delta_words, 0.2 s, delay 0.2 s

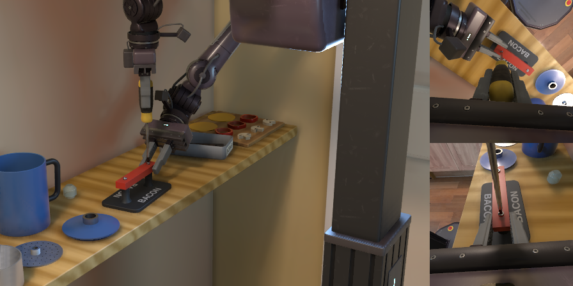R -145 598 1520, -35 55 -76, -90 0 43, 25. L -150 437 1514, 0 100 0, 11 0 -99, 28. Base. Camera 1500, 0 33 94, 100 -1 0

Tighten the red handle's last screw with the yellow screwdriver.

R down 1 away 1 tipaway 0 close 24 L up 5 near 1 ccw 6 close 28 B500500500
